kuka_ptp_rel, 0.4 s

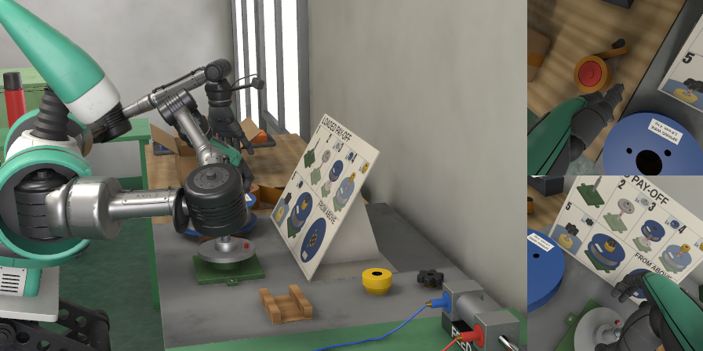R joints 106 28 -69 124 -111 100 -90, 431 25 167, -8 14 -99, 100 4 -8, 68, tips 15 5 124, 24 88 125, 6 88 125, -10 40 66, -21 39 59. L joints 101 66 -63 99 90 -114 93, 498 306 164, -28 -50 -82, -40 -72 57, 0, tips 64 -96 80, 23 -80 105, 5 -84 111, -13 -78 106, -31 -68 91. Torso joints 145. Base. Camera 149 -1483 629, 23 93 -27, 97 -25 -4

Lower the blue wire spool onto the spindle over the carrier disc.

R: PTP_REL {A1 11.56, A2 -6.26, A3 -9.91, A4 -6.99, A5 9.88, A6 -0.75, A7 28.51}
R: GRIP(68.4)
L: PTP_REL {A1 -0.01, A2 -0.08, A3 -0.03, A4 -0.13, A5 -0.05, A6 0.01, A7 -0.06}
